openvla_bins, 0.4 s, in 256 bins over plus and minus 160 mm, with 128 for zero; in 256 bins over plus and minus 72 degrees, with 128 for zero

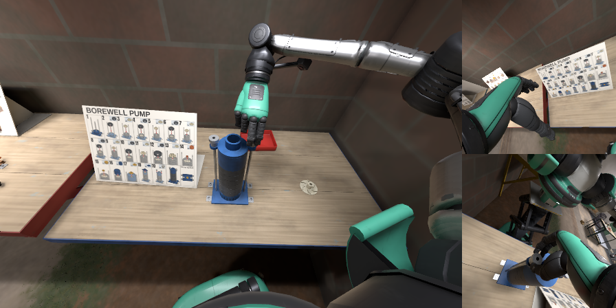R 63 -45 424, -4 70 72, -16 70 -69, 19, tips 17 30 124, 23 64 125, 5 63 125, -10 42 56, -22 41 51. L -364 -76 189, -4 69 72, 34 69 -64, 96, tips 15 12 123, 21 -106 124, 4 -106 125, -13 -107 122, -28 -104 102. Base. Head -20 40. Camera 1308, 4 -69 -72

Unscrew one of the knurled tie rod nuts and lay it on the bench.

128 126 128 131 67 66 10 128 128 128 128 128 128 128 128 128 128 128 128 128 128 128 128 128 128 128 128 128 255 128 128 128 128 128 128 128 128 128 128 128 128 128 128 128 128 128 128 128 128
